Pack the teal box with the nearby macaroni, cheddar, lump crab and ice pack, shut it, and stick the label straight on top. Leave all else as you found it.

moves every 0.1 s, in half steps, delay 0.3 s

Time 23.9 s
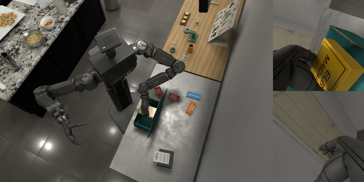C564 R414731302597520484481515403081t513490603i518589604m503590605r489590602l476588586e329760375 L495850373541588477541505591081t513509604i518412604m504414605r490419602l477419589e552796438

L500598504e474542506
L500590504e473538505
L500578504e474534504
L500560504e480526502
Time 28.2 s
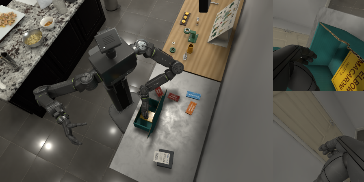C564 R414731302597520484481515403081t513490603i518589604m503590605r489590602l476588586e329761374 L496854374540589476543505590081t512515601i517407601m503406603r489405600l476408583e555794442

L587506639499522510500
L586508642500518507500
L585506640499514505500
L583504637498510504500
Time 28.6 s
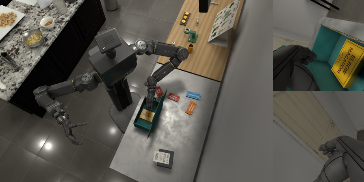C564 R415731303597520484481515403081t513490603i518589604m503590605r489590602l476588586e329761374 L506850389530591471554508583081t512515601i517407601m503406603r489405600l476408583e560783464

L581500629497506502500
L580500627500504500500
L583498628500502500500
L589494626497496499500e366488631
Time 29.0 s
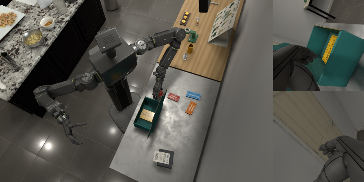C564 R414731303597520484481515403081t513490603i518589604m503590605r489590602l476588586e329761374 L521851414524591466562513578081t512515601i517407601m503406603r489405600l476408583e551765500

L598484614493486497500e368500606
L607474586491474493500e394504572
L611468523491458489500e451504531
L609472456494446485500
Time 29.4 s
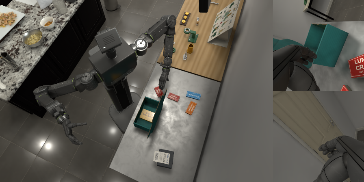C564 R415731303597520484481515403081t513490603i518589604m503590605r489590602l476588586e329761374 L535850435524590465562513577081t512515601i517407601m503406603r489405600l476408583e531761521

L604482401498440485500
L597492373500440484500
L591504363502442485500
L586512363505444485500
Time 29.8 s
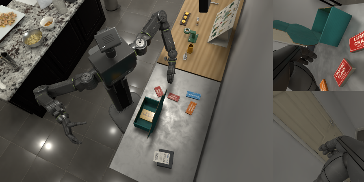C564 R414730303597520484481514403081t513490603i518589604m503590605r489590602l476588586e329761374 L553845439537587468543514589081t512515601i517407601m503406603r489405600l476408583e529761522

L581518373506448487500
L574518386506454487500
L560516409506464490500
L544512432504474491500
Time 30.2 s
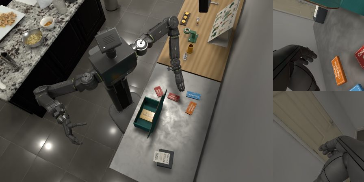C564 R415731303597520484481515403081t513490603i518589604m503590605r489590602l476588586e329760374 L570846418552584485513510599081t512515601i517407601m503406603r489405600l476408583e550763502

L525506460503484493500
hold
L502500496
hold
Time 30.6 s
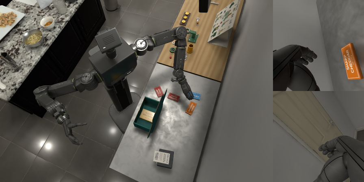C564 R415731302597520484481515403081t513490603i518589604m503590605r489590602l476588586e329760374 L580848405557582498495507600081t512515601i517407601m503406603r489405600l476408583e558766488

hold
hold
hold
hold
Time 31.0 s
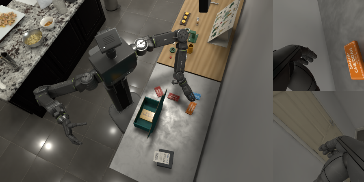C564 R414731303597520484481515403081t513490603i518589604m503590605r489590602l476588586e329761374 L582849403559581500492506599081t512515601i517407601m503406603r489405600l476408583e559767485

L498500501
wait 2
L510506485500486504500
L518514468500468507500
L525526448498448513500
L524538439498432513500
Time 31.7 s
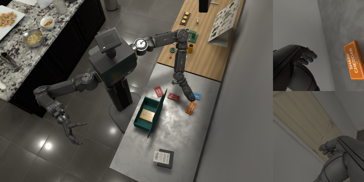C564 R415731303597520484481515403081t513490603i518589604m503590605r489590602l476588586e329761374 L582849403559581500491506599081t512515601i517407601m503406603r489405600l476408583e559767485

L521544434498424513500e510542364
L513544436501418509500e500544358
L501542446499420505500e488546363
L489538458499424503500
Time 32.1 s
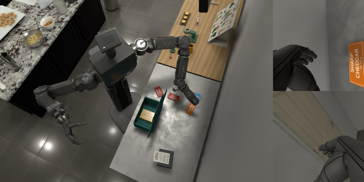C564 R415731303597520484481515403081t513490603i518589604m503590605r489590602l476588586e329760374 L586854395551585516462505593081t512515601i517407601m503406603r489405600l476408583e562771472

L481534472498436501500
L483526482499450498500
L486518492499470498500
hold
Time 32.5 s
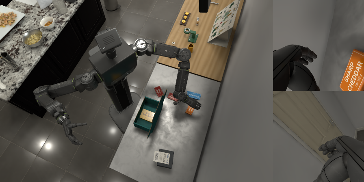C564 R415731302597520484481515403081t513490603i518589604m503590605r489590602l476588586e329760375 L586861387536587535426503567081t512515601i517407601m503406603r489405600l476408583e562778451

hold
hold
hold
hold
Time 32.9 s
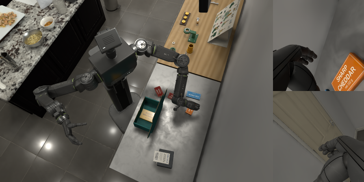C564 R414731303597520484481515403081t513490603i518589604m503590605r489590602l476588586e329760375 L584864385529586541415504553081t512515601i517407601m503406603r489405600l476408583e559783442

L506524506t500495502i500503502m500505502r500506502l500504503
L512550512i500508504
L516576516m500505502l500504503
L517584518t500497502i500503502m500504501r500504501l500503502
L513578513i500502501m500504500r500504500l500503502
